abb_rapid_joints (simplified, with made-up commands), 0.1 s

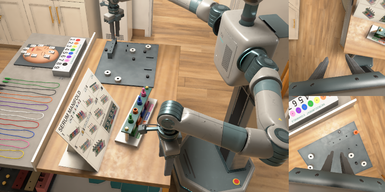R joints 90 65 -88 84 -90 93 -109, 615 -531 173, 0 1 -100, -79 -61 0, 28. L joints 104 70 -90 95 -84 103 -154, 554 519 278, 0 0 -100, 0 -100 0, 71. Torso joints 759. Base. Camera 754 1086 1181, -15 -71 -69, -98 19 2
T_ROB_R: MoveAbsJ [90.5,64.7,-87.7,83.9,-89.7,92.5,-108.5], v10, fine, tool0;
T_ROB_R: g_MoveTo 27.8;
T_ROB_L: MoveAbsJ [104.3,70.2,-89.8,95.2,-83.8,103.0,-154.3], v10, fine, tool0;
T_ROB_L: g_MoveTo 70.6;
Set_torso [759.5];
Set_base [0.0,0.0,0.0];

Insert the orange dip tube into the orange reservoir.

T_ROB_R: MoveAbsJ [89.6,66.3,-87.8,74.1,-90.8,91.7,-119.5], v400, fine, tool0;
T_ROB_L: MoveAbsJ [104.2,70.2,-89.8,95.2,-83.9,102.9,-154.3], v10, fine, tool0;
Set_torso [760.7];
Set_base [0.1,0.0,0.0];
